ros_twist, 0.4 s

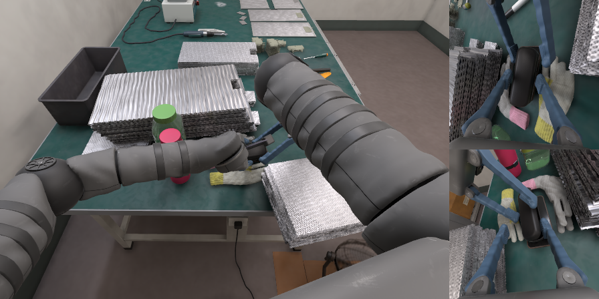R 529 -295 52, 1 75 -66, 98 -15 -16, 74. L 537 -241 54, 50 -44 -75, -80 9 -59, 56. Camera 93 -24 643, 62 -20 -76, -31 -95 0

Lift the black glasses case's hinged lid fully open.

right_twist: {linear: {x: 0.000, y: 0.000, z: 0.000}, angular: {x: 0.00, y: 0.00, z: 0.00}}
right_gripper: {position: 0.074}
left_twist: {linear: {x: 0.017, y: -0.001, z: -0.001}, angular: {x: 0.09, y: 0.50, z: -0.10}}
left_gripper: {position: 0.056}
